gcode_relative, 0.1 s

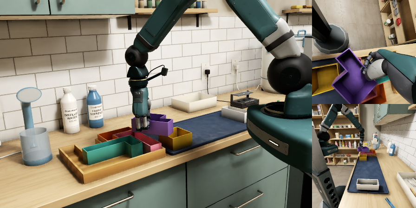R 421 -266 130, -24 -55 -80, 32 73 -60, 0, tips 19 56 116, 23 66 101, 5 68 108. Base. Camera 500 698 441, -11 -96 -25, -99 12 -4

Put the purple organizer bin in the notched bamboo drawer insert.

G91 G1 X13.6 Y11.4 Z0.2 A0.0 B0.0 C9.3 S0.0
